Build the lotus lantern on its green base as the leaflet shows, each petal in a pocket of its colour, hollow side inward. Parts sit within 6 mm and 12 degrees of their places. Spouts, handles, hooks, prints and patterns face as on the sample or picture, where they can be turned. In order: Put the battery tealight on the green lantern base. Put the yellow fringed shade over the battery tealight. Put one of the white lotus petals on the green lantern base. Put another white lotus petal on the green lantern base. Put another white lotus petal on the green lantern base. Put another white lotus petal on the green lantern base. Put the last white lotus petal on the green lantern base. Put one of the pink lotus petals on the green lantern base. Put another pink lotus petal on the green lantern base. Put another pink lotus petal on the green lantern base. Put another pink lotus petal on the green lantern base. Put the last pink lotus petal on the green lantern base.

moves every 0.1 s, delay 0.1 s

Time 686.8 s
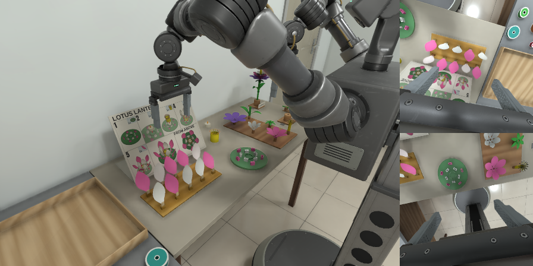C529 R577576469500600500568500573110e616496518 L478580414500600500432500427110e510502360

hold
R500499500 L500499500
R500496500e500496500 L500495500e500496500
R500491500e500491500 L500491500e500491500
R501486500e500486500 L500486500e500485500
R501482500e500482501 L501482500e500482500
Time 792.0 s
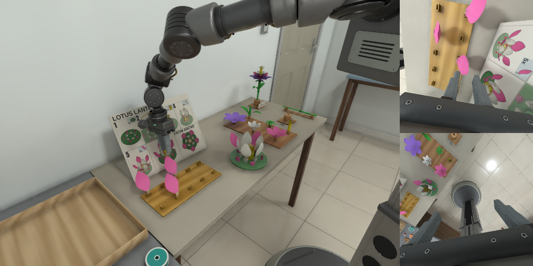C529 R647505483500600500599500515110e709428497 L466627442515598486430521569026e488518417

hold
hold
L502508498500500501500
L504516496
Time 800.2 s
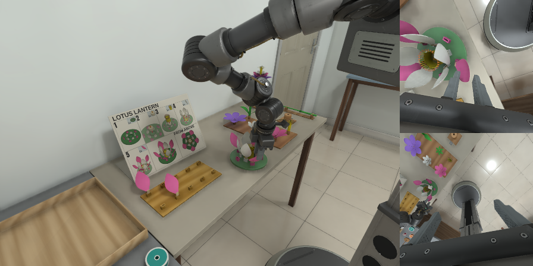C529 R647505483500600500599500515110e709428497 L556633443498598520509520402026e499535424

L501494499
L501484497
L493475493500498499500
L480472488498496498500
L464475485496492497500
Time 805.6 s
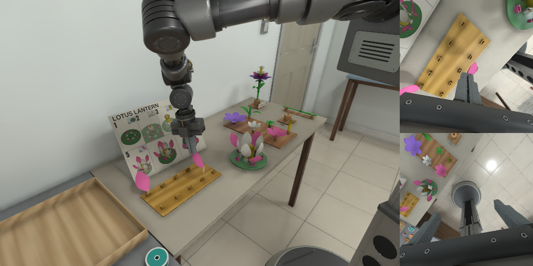C529 R647505483500600500599500515110e709428497 L496620433516599495595483473001e480511392

L536499527501480500500
L535499526501480499500e504506518
L535500526501480499500
L535501525500480499500
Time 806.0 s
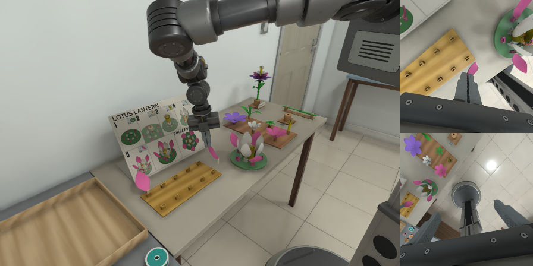C529 R647505483500600500599500515110e709428497 L510620444517598501598483500001e482514399

L535503525500480498500
L534505525500480498500
L530508523500482498500
L526511518500485499500
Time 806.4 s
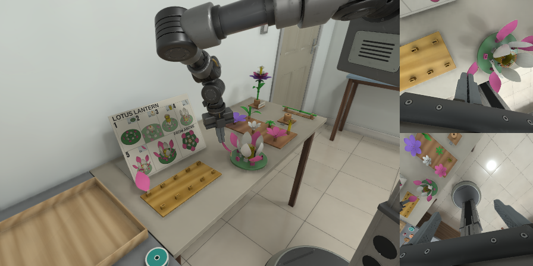C529 R647505483500600500599500515110e709428497 L524622454518598505594481527001e485520407

L519513513500489499500
L511514507
L504510503
L501505500
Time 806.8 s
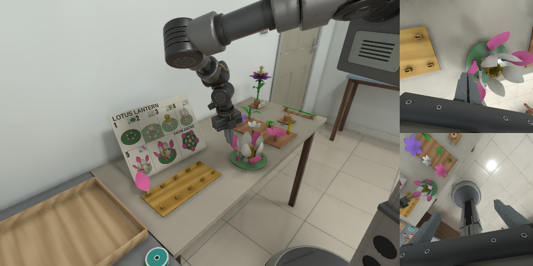C529 R647505483500600500599500515110e709428497 L530627459519598508590480539001e488524412

hold
hold
hold
hold
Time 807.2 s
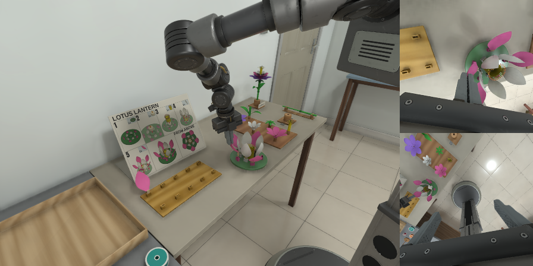C529 R647505483500600500599500515110e709428497 L530628458519598508590480539001e488525411

L500502500
L500504500501500501500
L501505500
L501505500
L500505500
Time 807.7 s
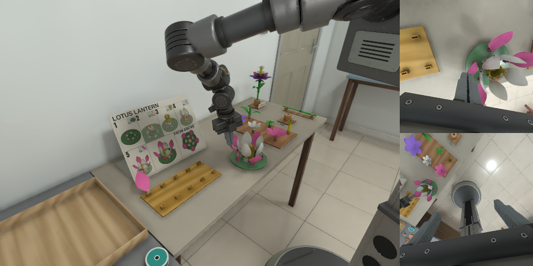C529 R647505483500600500599500515110e709428497 L531629459518598508590480538001e489526411

L500505500
L500505500
L500506500
L500506500
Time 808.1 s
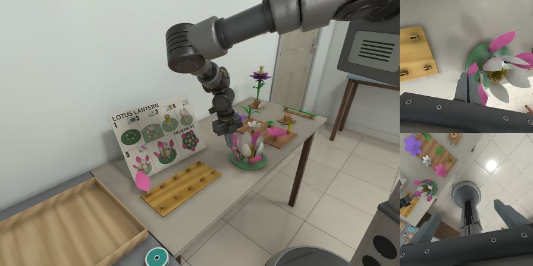C529 R647505483500600500599500515110e709428497 L531631459518598509590480538001e489527412

L500505500
hold
hold
hold
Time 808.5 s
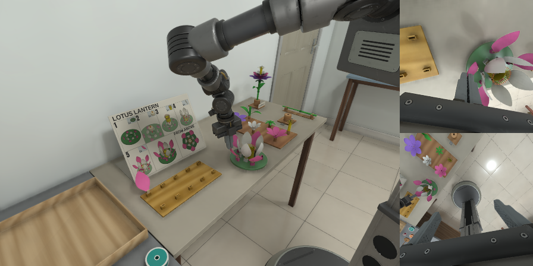C529 R647505483500600500599500515110e709428497 L530633459518598508590480538001e490528412

L500500500500500500525
hold
hold
hold
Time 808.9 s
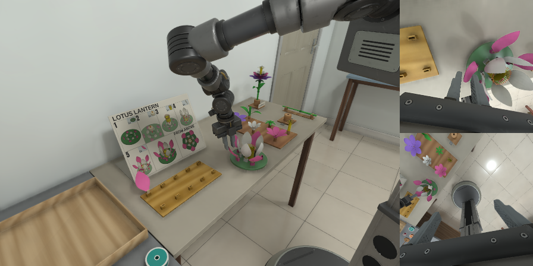C529 R647505483500600500599500515110e709428497 L530633459518598508590480538026e490528412

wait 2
L500494499
L498486499
L491477496499497500500
L481473491497491499500e488478487
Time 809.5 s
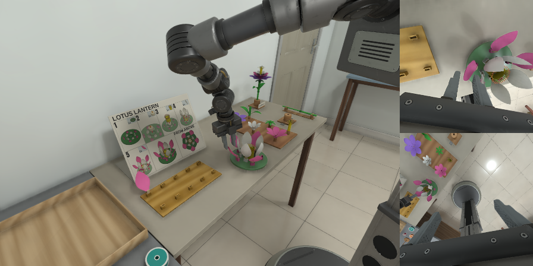C529 R647505483500600500599500515110e709428497 L530629458518598509590480539026e488525410

L469475486495483499500
L458483481492475499500
L451490478490470499500
L449494478490467499500
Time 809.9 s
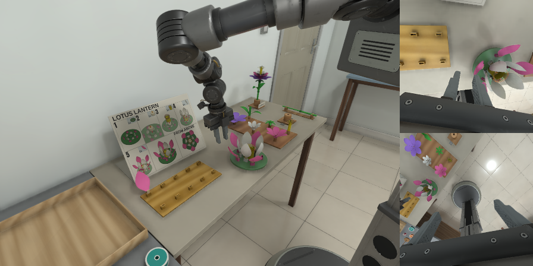C529 R647505483500600500599500515110e709428497 L516621452517598505576483562026e483517401

L449497477490467499500
L449499477490467500500
L448499477490467501500
L448499477490467502500
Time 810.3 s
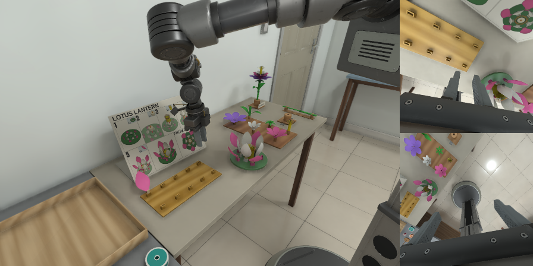C529 R647505483500600500599500515110e709428497 L496620443517598500540493591026e481514394

L448500477491467502500
L448500477491467502500
L448500477491467503500
L448500477490467504500e501501510
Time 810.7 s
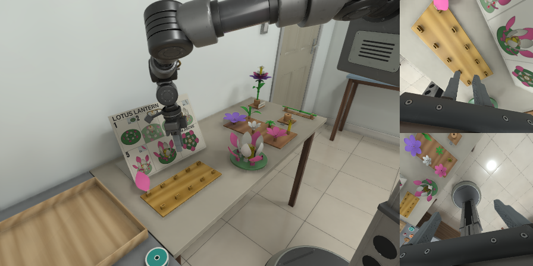C529 R647505483500600500599500515110e709428497 L475619434517598495495506600026e481514392

L449502477490467504500
L449503478491468504500
L455506479492471504500
L464509481493476504500
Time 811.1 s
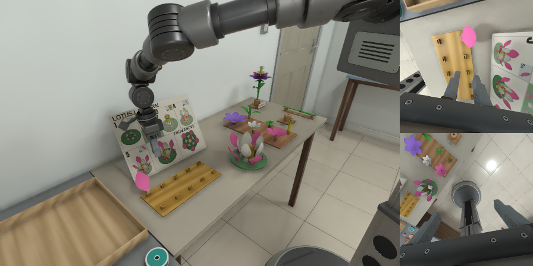C529 R647505483500600500599500515110e709428497 L455620425516598490451517586026e483518401

L472511484494480503500e523531545
L480512489496486503500
L485512494497492503500
L493510496
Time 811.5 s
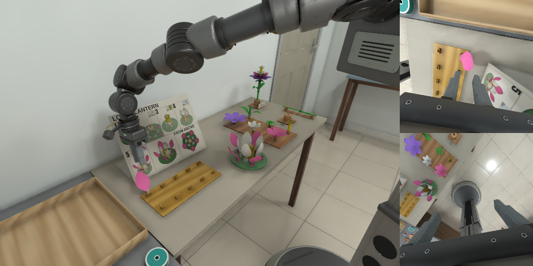C529 R647505484500600500599500515110e709428497 L444625419515598487431520569026e491530414

hold
hold
hold
hold
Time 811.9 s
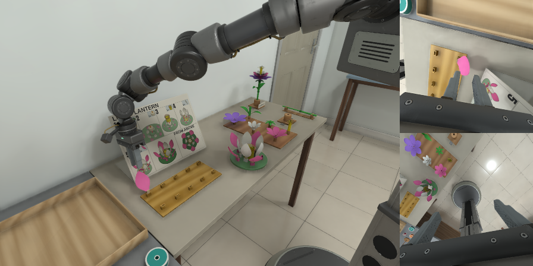C529 R647505483500600500599500515110e709428497 L443627418515598486429520568026e492531415

L502510500
L503519498
L504522497
L502517497
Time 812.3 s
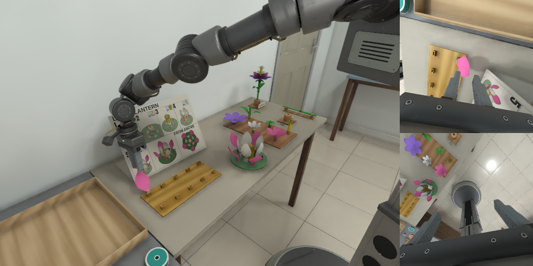C529 R647505484500600500599500515110e709428497 L444631418515598486430521568026e494536414

L501509499
L500503500
hold
hold
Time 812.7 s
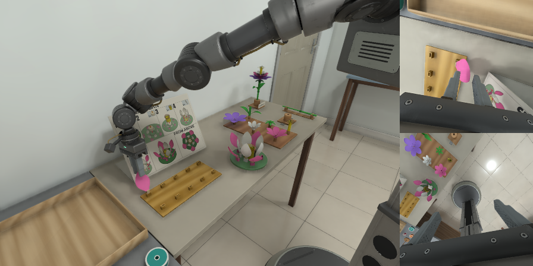C529 R647505483500600500599500515110e709428497 L444635417515598486430520568026e495538413

hold
L500500500500500500474
hold
hold
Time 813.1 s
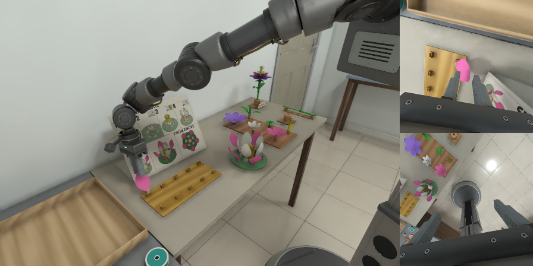C529 R647505483500600500599500515110e709428497 L444635417515598486430520568017e495538413

hold
hold
hold
L500497500
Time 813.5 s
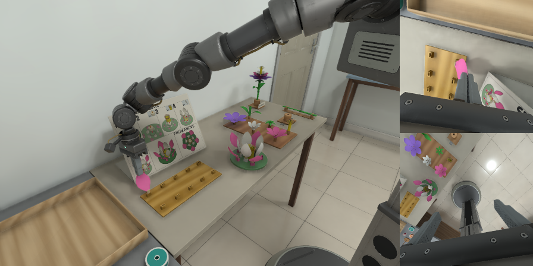C529 R647505483500600500599500515110e709428497 L444635417515598486430520568001e495538413

L500492500
L500485500
L503478500500499500500
L510479500500501500500e480469485
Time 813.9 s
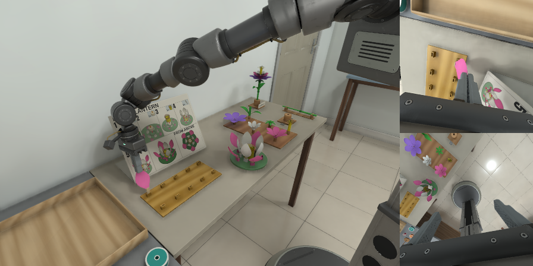C529 R647505483500600500599500515110e709428497 L444630417514598486429520568001e493533414

L517481503501506499500
L519482506502510499500
L520482507502512500500
L528484510503515500500
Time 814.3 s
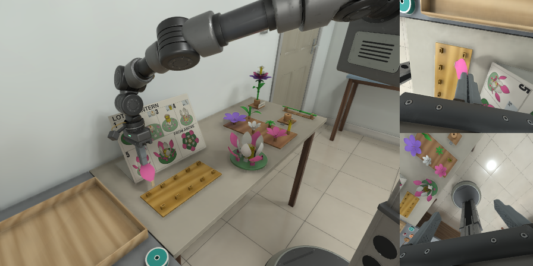C529 R647505483500600500599500515110e709428497 L451623419513598486437519576001e483520399

L539484513504519500500
L547484516505522500500
L553485517505524500500
L556486518504525500500
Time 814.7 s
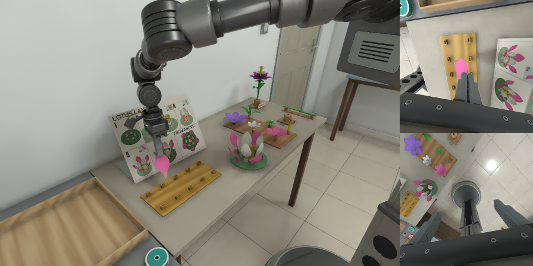C529 R647505483500600500599500515110e709428497 L468616425508599489462513591001e480512386

L557487517503526499500
L557488518503527499500
L556489517503526500500
L557488518503526501500
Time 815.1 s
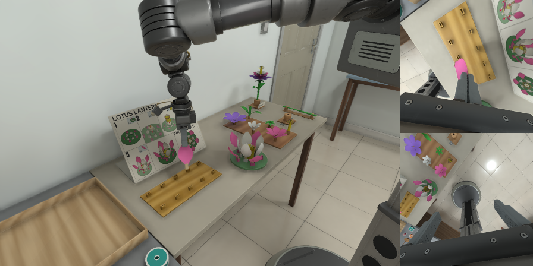C529 R647505483500600500599500515110e709428497 L491611432504600491497509600001e480512387

L556488517503526501500
L556488518502526501500e503502531
L556488518502526501500e506498543
L555487518501526501500e508490553
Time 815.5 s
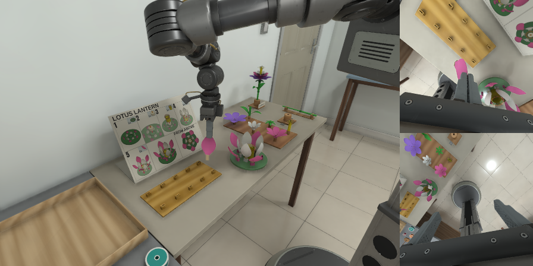C529 R647505483500600500599500515110e709428497 L513606439499600494532506594001e482513399

L556487518501526501500e514487562
L556487517501526502500e522483571
L556488517500526502500e529480576
L555487517500526502500e540478578
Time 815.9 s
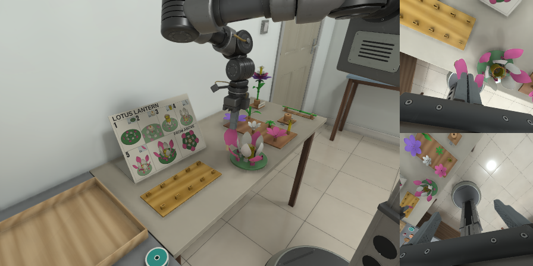C529 R647505483500600500599500515110e709428497 L535601446495600497564506577001e489506426

L554487517500526503500e549480576
L555487517500526503500e559481572
L555488516499526503500e562484564
L556487517498526503500e572480558
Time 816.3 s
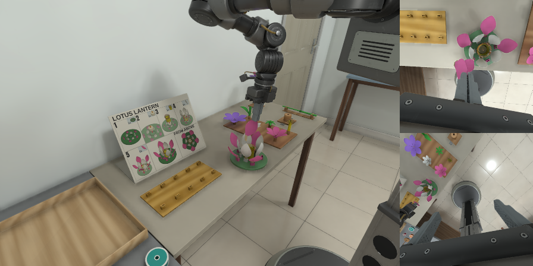C529 R647505484500600500599500515110e709428497 L557596453490599500587509549001e512498455

Re500500501 L556487517498526503500e574478550
L552497517498526503500e569489538
L548512516498526503500
L533530513498526504500
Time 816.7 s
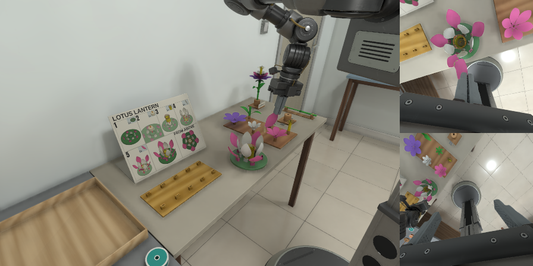C529 R648506483500600500599500515110e709428497 L578596460485599501598515514001e539495472

L514545509498525504500
L500553505498522503500
L493551503499518502500
L491544502499512502500
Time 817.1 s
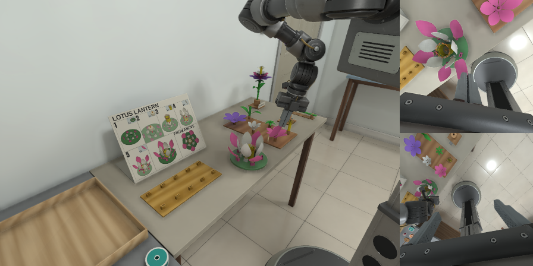C529 R647505484500600500599500515110e709428497 L581614463481598504597520484001e547511473

L493537501
L495527501
L496520500
L498513500
